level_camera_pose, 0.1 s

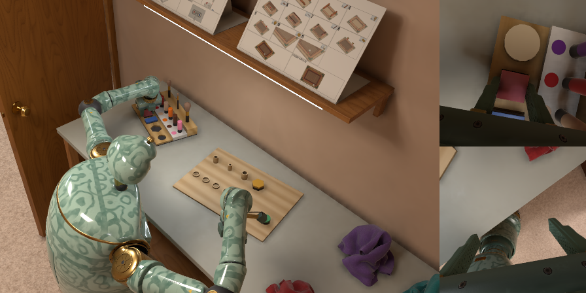R 100 1215 906, 0 100 0, 33 0 -94, 110. L -271 1382 1785, -16 94 31, 89 0 46, 41. Base. Camera 1413, 3 66 75, 100 -5 0
R525804476500600500533500406110 L432845696484594531589500546041 B500500500

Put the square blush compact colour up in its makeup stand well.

R525804477 L432846696484594531589500546056
